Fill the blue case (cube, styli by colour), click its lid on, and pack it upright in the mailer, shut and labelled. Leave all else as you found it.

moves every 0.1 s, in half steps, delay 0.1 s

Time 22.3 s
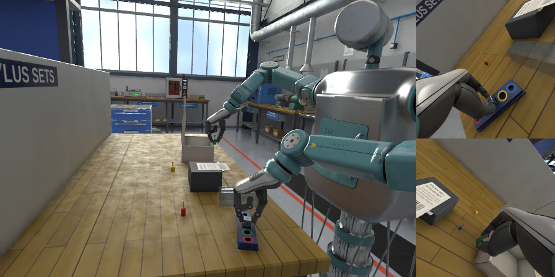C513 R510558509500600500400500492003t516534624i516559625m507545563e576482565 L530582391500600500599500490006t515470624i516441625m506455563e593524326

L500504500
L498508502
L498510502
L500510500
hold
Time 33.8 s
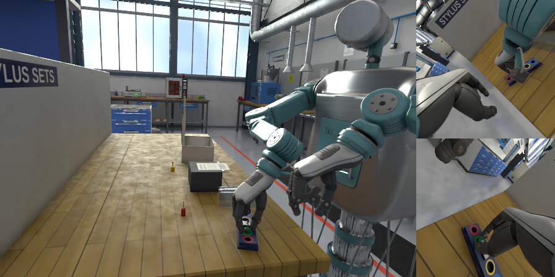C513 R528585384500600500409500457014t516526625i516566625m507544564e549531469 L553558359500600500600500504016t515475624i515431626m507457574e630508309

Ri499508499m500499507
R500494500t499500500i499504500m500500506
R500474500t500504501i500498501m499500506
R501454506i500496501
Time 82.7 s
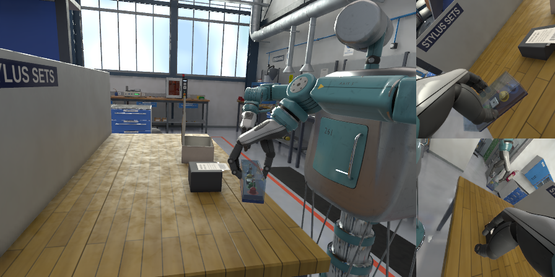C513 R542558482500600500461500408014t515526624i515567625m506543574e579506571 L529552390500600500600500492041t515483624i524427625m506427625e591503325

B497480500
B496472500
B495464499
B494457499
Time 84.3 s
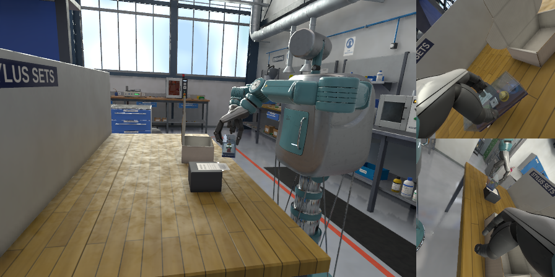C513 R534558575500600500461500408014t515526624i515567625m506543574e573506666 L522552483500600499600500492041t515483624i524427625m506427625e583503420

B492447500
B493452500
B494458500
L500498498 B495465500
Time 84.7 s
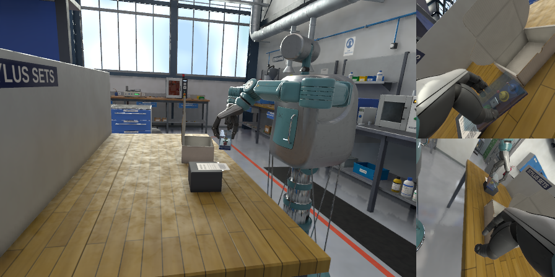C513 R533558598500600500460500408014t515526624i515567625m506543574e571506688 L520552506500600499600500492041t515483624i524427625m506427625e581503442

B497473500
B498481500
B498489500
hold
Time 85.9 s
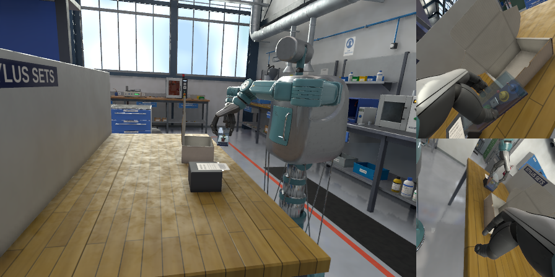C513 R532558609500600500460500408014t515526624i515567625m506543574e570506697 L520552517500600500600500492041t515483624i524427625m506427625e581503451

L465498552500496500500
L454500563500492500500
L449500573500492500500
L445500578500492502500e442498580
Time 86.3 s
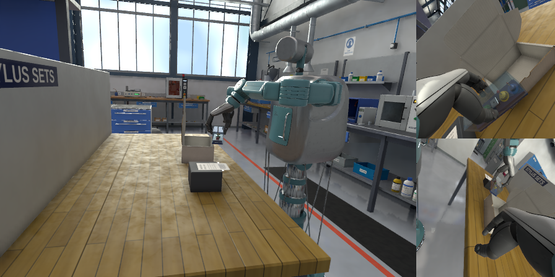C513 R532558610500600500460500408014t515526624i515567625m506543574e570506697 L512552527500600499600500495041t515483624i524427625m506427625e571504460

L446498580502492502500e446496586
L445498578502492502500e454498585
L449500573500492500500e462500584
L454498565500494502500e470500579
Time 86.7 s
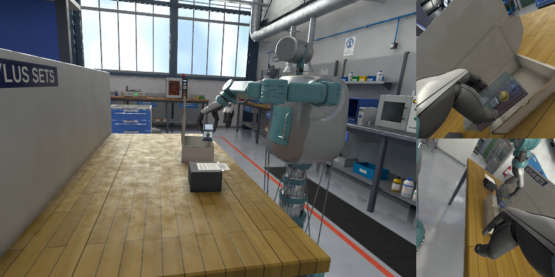C513 R532558610500600500460500408014t515526624i515567625m506543574e570506697 L499553545501600500600499502041t515483624i524427625m506427625e557504482

L465498550500496502500e480500560
L475498535500496502500
L488498517
hold
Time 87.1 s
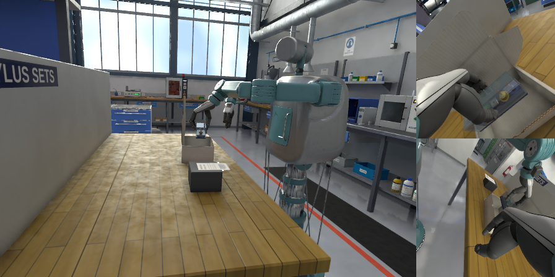C513 R532558610500600500460500408014t515526624i515567625m506543574e570506697 L492553555500600500600500505041t515483624i524427625m506427625e554504492

hold
hold
hold
hold
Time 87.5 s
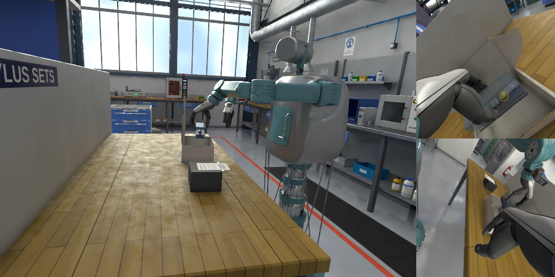C513 R532558610500600500460500408014t515526624i515567625m506543574e570506697 L492553555500600500600500505041t515483624i524427625m506427625e554504492

hold
L502496498
hold
hold
hold
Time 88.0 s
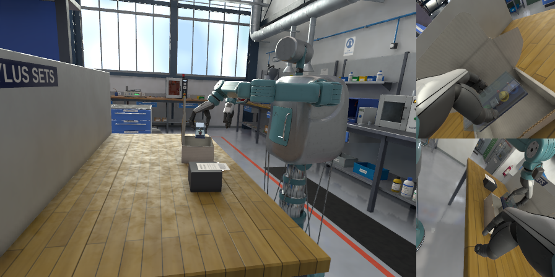C513 R532558610500600500460500408014t515526624i515567625m506543574e570506698 L492553555500600500600500505041t515483624i524427625m506427625e554504492

L502516498
L502534498
L502544498
L500544498
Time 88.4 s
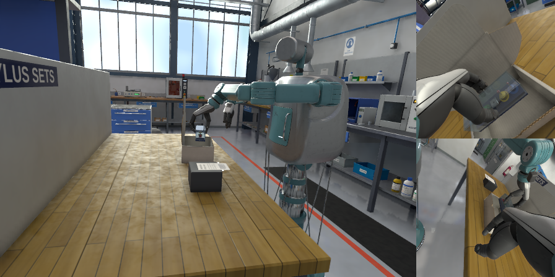C513 R532558610500600500460500408014t515526624i515567625m506543574e570506698 L492558554500600500600500505041t515483624i524427625m506427625e554506492

L500546500500502500500
L500548500
L500546502e502520504
L500546500e502518504
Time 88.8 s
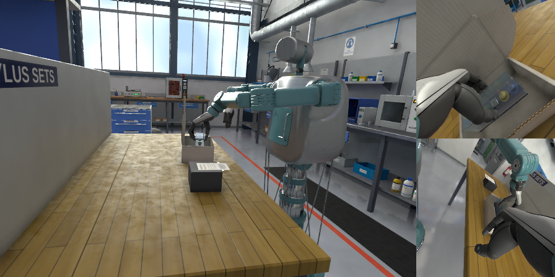C513 R532558610500600500460500408014t515526624i515567625m506543574e570506697 L492570554500600500600500504041t515483624i524427625m506427625e555513492

L502546500e502522504
L502544500e502524504
L500534500e502520504
L500522500e502514504
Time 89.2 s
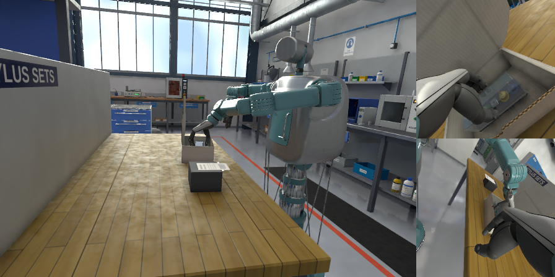C513 R532558610500600500460500408014t515526624i515567625m506543574e570506697 L492579554500600500600500504041t515483624i524427625m506427625e555518493

L500512500e502506502
Lm500520492
L500498500
hold
hold
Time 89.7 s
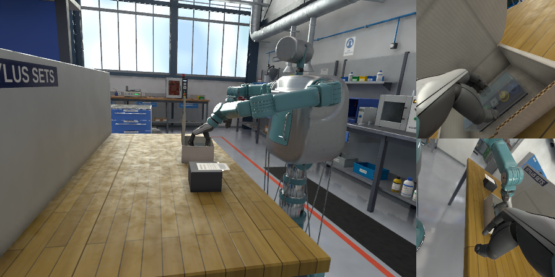C513 R532558610500600500460500408014t515526624i515567625m506543574e570506697 L492581554500600500600500505041t515483624i524427625m507427625e555519494

Rt504502500i500504501m500500501
Rt528515497i499521501m499501514
Rt547534485i501550492m497530545
Rt546551469i509565476m495582543
Rt521558457i508550474m497601514
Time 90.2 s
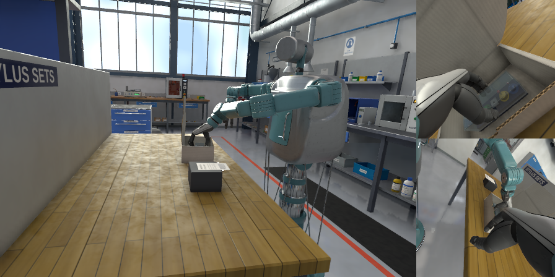C513 R532558610500600500460500408017t553547618i515603623m504555608e570506697 L492581554500600500600500505041t515483624i525427625m507427625e555519494

Rt495548462i509525483m501577486
Ri505508493
Ri504505494m502511491
Rt494504497i502505494m501507493
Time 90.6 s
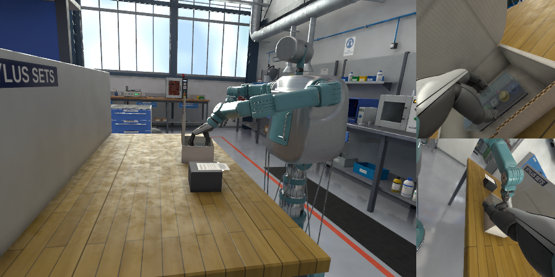C513 R532558610500600500460500408028t560602575i526640601m504648608e570506697 L492581554500600500600500505041t515483624i525427625m507427625e555519494

Rt497502499i501503496 L500500500t502478495i498511498m499510497
Rt499501500i500503497 Lt499500500i500501500m500501500
Rt500500501i500501498 Lt500501500i500499500m500499500
Ri500500499 Lt500501500i500499500m500499500
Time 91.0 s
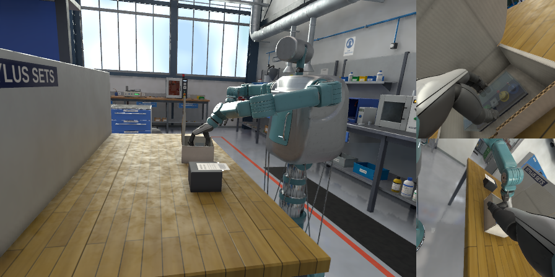C513 R532558610500600500460500408029t556604573i527643597m505654602e570506697 L492581554500600500600500504042t515484624i524426625m506426625e555519494

Rt500500501 L502500500t500501500i500498500m500498500
Lt500502500i500497500m500498500
Rt499500500 Lt500507500i500491500m500491500
Rt498501500 Lt500508500i500489500m500489500
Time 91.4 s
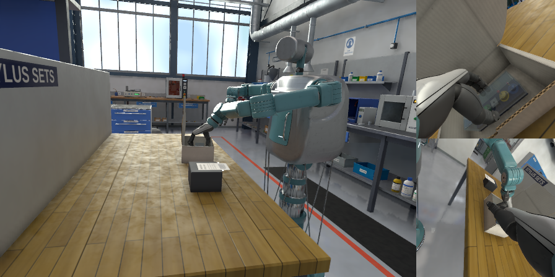C513 R532558610500600500460500408030t556604574i527643597m505654602e570506697 L492581554500600500600500504051t515488624i525421625m507421625e555519494

Rt499500500 Lt500505500i499493500m500493500
hold
Rt501500500
Lt500499500
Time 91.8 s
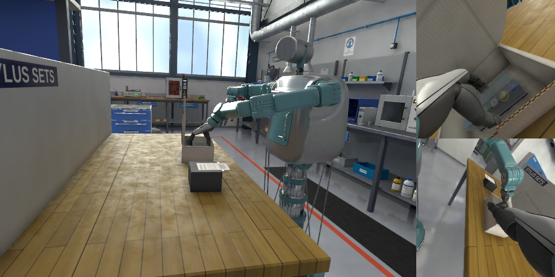C513 R532558610500600500460500408029t555604574i527643596m505654602e570506697 L492581554500600500600500504063t515493624i524414625m507414625e555519494

R498490498500502500500 L500488500
R493472493498508502500 L500468500
R488446485496514502500 L500440500
R484424479496520502500 L500418500
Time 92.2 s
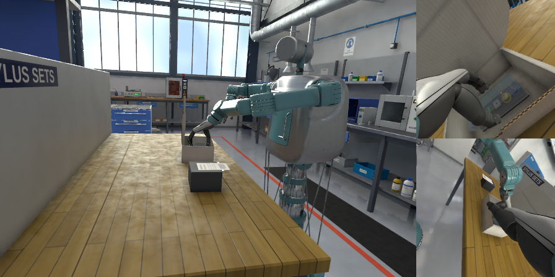C513 R531554609499600499457499410030t556604574i527643596m505654602e570505697 L492576554500600500600500504062t515492624i524414625m507414625e555517493

R480410476496522504500 L500406498e495446490
R478404476494524505500 L504404496e497442490
R478402476494526505500 L518422476
R479400474494526505500 L541460444
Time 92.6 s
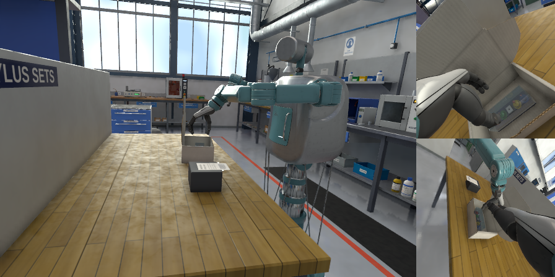C513 R526533603496600495440494420030t556604574i527643596m505654602e562501693 L494555552500600500600500504062t515492624i524414625m507414625e555505489

R479402472494526505500 L558492418
R475402470494528505500e452456461 L563504409e544498401
R470408465495528507500 L565506409e553498404
R461416456495530507500 L565508409e561500408
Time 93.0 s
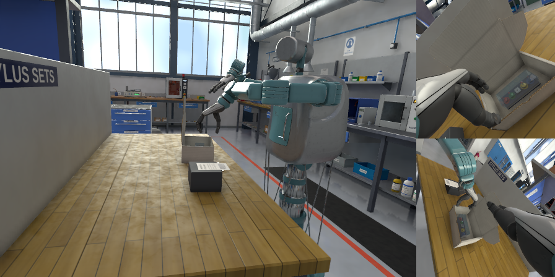C513 R521512596491599493426488434030t556604574i527643596m505654602e552492684 L507554535499600500600501504062t515492624i524414625m507414625e564504469

R452436442495530507500 L565508409e568502413
R441462431497530506500 L565510409e576504416
R436488426497528506500 L563508409e583502423
R434510424497528508500 L563508409e593500426
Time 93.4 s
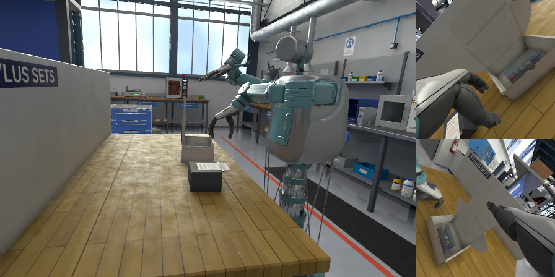C513 R511503584486599492415484450030t556604574i527643596m505654602e542485672 L520556518499600500600501504062t515492624i524414625m507414625e576505455

R436532426497528508500 L565508409
R441550428497526508500 L566506411
R445560435497526508500 L562506413
R450566443499524508500 L560506416
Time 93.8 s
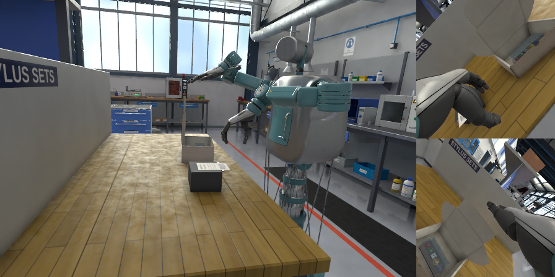C513 R498509569480598493408479468030t556604574i527643596m505654602e533484654 L534557499499600500600501504062t515492624i524414625m507414625e598505441

R459558456499520508500 L551506429
R473546467499514506500 L539504446
R484530481498508502500 L523502468
R491514493 L509500487
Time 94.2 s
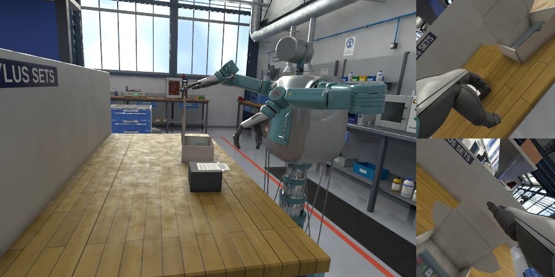C513 R490520559475597495405475482030t556604574i527643596m505654602e528489640 L544558485500600500600500504062t515492624i524414625m507414625e622505435

hold
hold
hold
hold
Lt505498501i500497500
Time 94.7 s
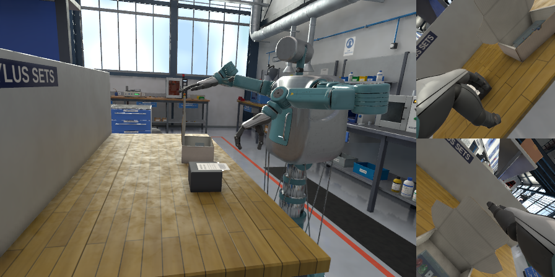C513 R490521559475597495405474482030t556604574i527643596m505654602e528489639 L544558485500600500600500504062t515492624i524414625m507414625e622505435

Lt530483499i501484498m500489501
Lt551458487i502461487m499472501
Lt550436469i503453477m498450490
Lt521427456i502463477m498451481
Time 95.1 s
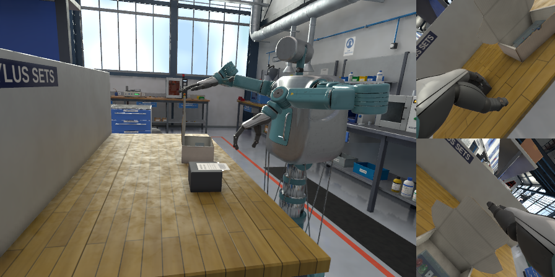C513 R490521559475597495405474482030t556604574i527643596m505654602e528489639 L544558485500600500600500504061t556467620i525387619m506394627e622505435

Lt491441460i501480484m498464478
Lt481467478i500491491
Lt486487492m500491492
Lt493496498m500496496
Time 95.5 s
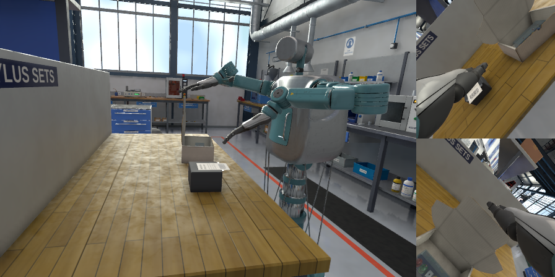C513 R490521559475597495405474482030t556604574i527643596m505654602e528489640 L544558485500600500600500504030t560399576i527358598m504349605e622505435

R500508500 L490502501500500502500
R498526500 L470502505501498506500t498499500
R506532501500498500500 L444504508501498510500
R524526504e501504508 L423506510499498514500
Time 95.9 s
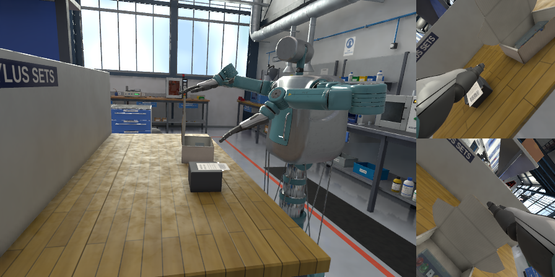C513 R490525559475597495405474481030t556604574i527643596m505654602e528492640 L538559486496600500600504505030t556397575i527357597m504347602e618506436

R541518504 L409508513500496516500e429506515
R546516501i500499501 L401508514500496518500
R546520501i500499502 L397506514498498518500
R544528502i500499502 L397508514498498518500
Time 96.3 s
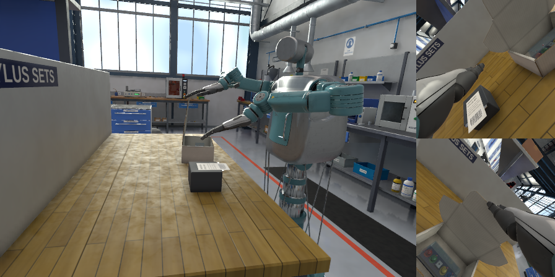C513 R498528560474596494405473481031t556604574i527645594m505654602e528492641 L520560488486599499599514507030t556396575i527357597m504347602e606507438

R540536502i500499502 L397508514500496520500
R534544501i500496505 L397508514500496520500e437520534
R528552501i500496506 L399508514498496520500e437518538
R522562504i500495507m499496505 L401510514498498518500e444520540
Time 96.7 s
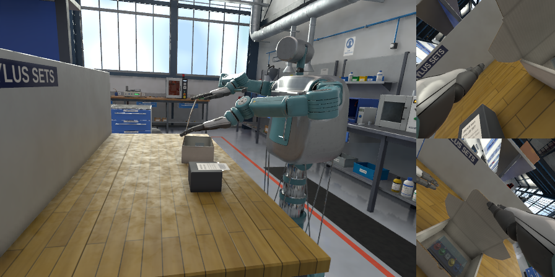C513 R507534560471595493406470481035t556604574i527649589m505658596e527495640 L495562491471596497595529510030t556396575i527357597m504347602e588512447

R515566507 L417510510500498516500e453520537
R507572507i499491511m499495507 L436506506499498512500
R502562504i499493508m500496504 L462504504499498508500
R500556504i498494506m500498502 L484498502
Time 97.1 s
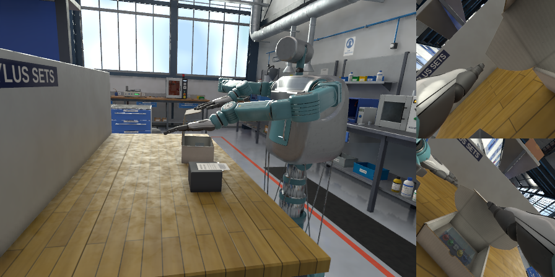C513 R509544561472596494406472481030t556604574i528643597m504655601e527500640 L482563492464593496593536510030t556396575i527357597m504347602e581515452

R496550502i498496504m500498502e500522498
R492544503e500516500
R494532501i499500499
Ri500503496m499496505
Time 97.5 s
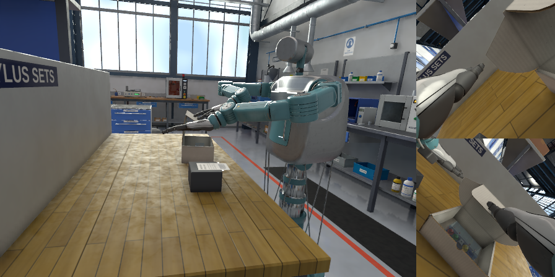C513 R509553561473596495406473481027t556604574i526636606m505656598e527505639 L481563492463593496592537511030t556396575i527357597m504347602e580516453

R498508500i501506494
Ri501506493m499494507
hold
Ri501503496m499493507
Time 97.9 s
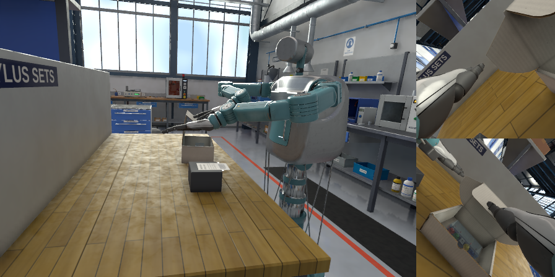C513 R509554561473596494406473481029t556604574i526639602m505656599e527505639 L481563492463593496592537511030t556396575i527357597m504347602e580516453

Rm499493508
Rm499492508
Rm499493508
Rm499492508
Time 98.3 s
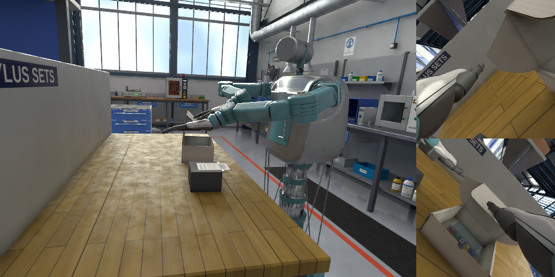C513 R509554561473596494406472481028t556604574i527639602m505654601e527505639 L481563492463593496592537511030t556396575i527357597m504347602e580516453

Rm499493508
L498502500
Rm499493508
hold
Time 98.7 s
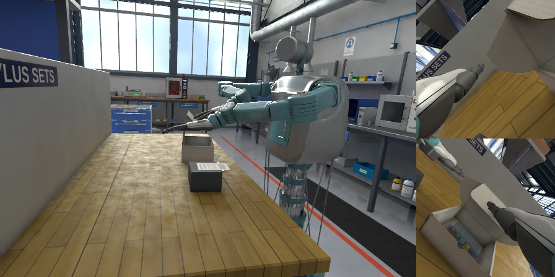C513 R509554561473596494406472481028t556604574i527640602m505653602e527505639 L481563492463593496592537511030t556396575i527357597m504347602e580516453

hold
R510488503
R526470503
R549456503
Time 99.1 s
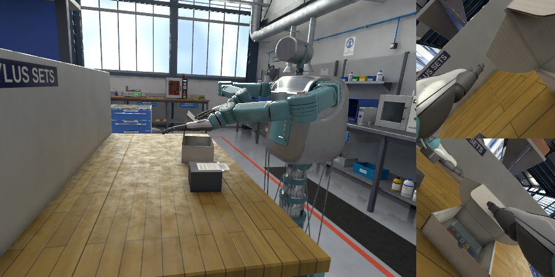C513 R511552561473596494406473481026t556604574i527640602m505651605e527505639 L481563492463593496592537511030t556396575i527357597m504347602e580516453

R566458497m498496504e497470472
R571474469m499496503e496452436
R563496442m500498502e502448399
R542518436502502500500m501505495e504474401
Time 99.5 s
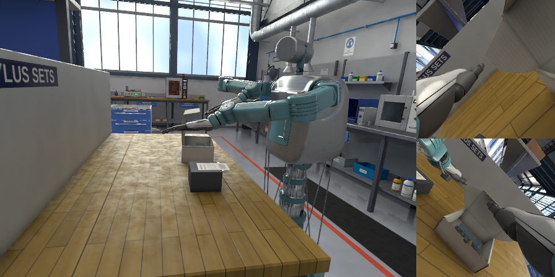C513 R526545556474597495405474481024t556604574i527640602m503646610e526495627 L481563492463593496592537511030t556396575i527357597m504347602e580516453

R520530454500504502500m501507493e505504429
R489526513498506502500m501506494e498518504 L498500502
R463516570498506504500e494518577
R448510600498506504500e499512615
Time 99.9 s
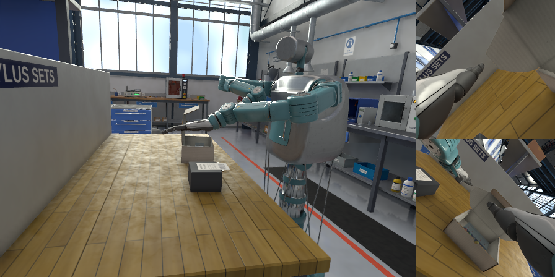C513 R526550554473596496405472484027t556604574i527640602m504653603e527496620 L481563492463593496592537511030t556396575i527357597m504347602e580516453

R446510602500506504500e510504618
R450508599500506504500m500500499e520498619
R450508599500506504500e530496618
R448506600500508504500m500500499
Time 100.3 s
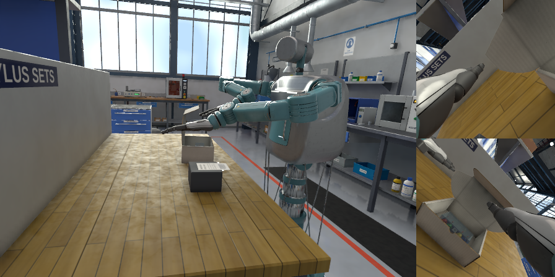C513 R514552576470595496406469488027t556604574i527640602m504653602e528498645 L481563492463593496592537511030t556396575i527357597m504347602e580516454

R448506600500508504500
R450508599500506504500
R450508599498506504500e566506600
R448508600498506504500e569504586
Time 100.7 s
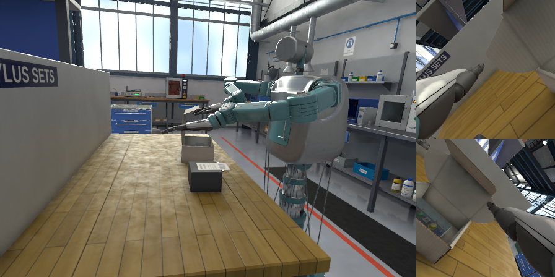C513 R501553599467594498406466494027t556604574i527640602m504653602e541499674 L481563492463593496592537511030t556396575i527357597m504347602e580516454

R445508598500506504500e568506574
R437512591500508504500e556512555
R429518575501508506500e535514533
R421530536e496508498
